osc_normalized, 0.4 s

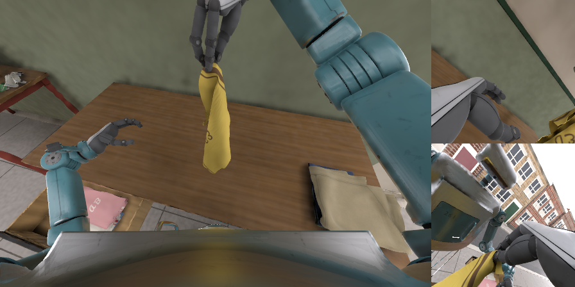R 402 13 1303, -32 27 -91, -70 58 42, 0, tips 19 40 126, 22 52 126, 3 43 122. L 430 283 1056, 1 -100 0, -100 -1 0, 64, tips 15 -7 125, 21 -86 125, 4 -86 125. Base. Head 0 55. Camera 113 0 1441, 57 0 -82, 0 -100 0

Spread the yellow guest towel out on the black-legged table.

[0.000, 0.000, 0.000, 0.000, 0.000, 0.000, 1.00, 0.000, 0.000, 0.000, 0.000, 0.000, 0.000, 0.000, 0.000, 0.000, 0.000, 0.000, 0.000, 0.000, 0.000, 0.000, -0.34, 0.000, 0.000, 0.000, 0.000, 0.000, 0.000, 0.000, 0.000, 0.000, 0.000, 0.000, 0.000, 0.000, 0.000]
